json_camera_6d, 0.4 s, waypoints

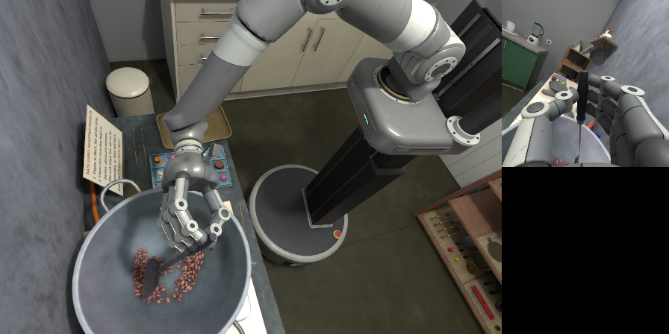R -96 129 501, 20 84 -50, -78 -17 -60, 9, tips 0 -22 175, 30 11 178, 0 11 178, -30 10 178. Base. Camera 950, 18 -48 -86
{"arm": {"position": [-0.096, 0.129, 0.501], "rotation": [0.592, -0.511, -0.624, -0.781, -0.171, -0.600], "gripper": 0.009, "thumb": [0.000, -0.022, 0.175], "index": [0.030, 0.011, 0.178], "middle": [0.000, 0.011, 0.178], "ring": [-0.030, 0.010, 0.178]}, "base": [0.000, 0.000, 0.000]}

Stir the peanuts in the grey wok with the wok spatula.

{"arm": {"position": [-0.120, 0.131, 0.507], "rotation": [0.671, -0.404, -0.622, -0.722, -0.164, -0.672], "gripper": 0.000, "thumb": [0.000, 0.006, 0.163], "index": [0.030, -0.004, 0.171], "middle": [0.000, -0.008, 0.168], "ring": [-0.030, -0.003, 0.171]}, "base": [0.000, 0.000, 0.000]}
